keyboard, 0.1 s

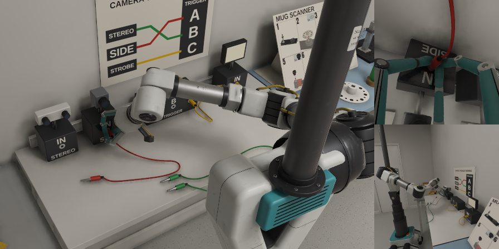R -185 949 1073, -47 76 45, -82 -19 -53, 6, tips 0 -14 198, 5 6 196, -1 6 196. Camera 995, 4 64 77, 100 -7 0

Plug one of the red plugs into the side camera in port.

> z39
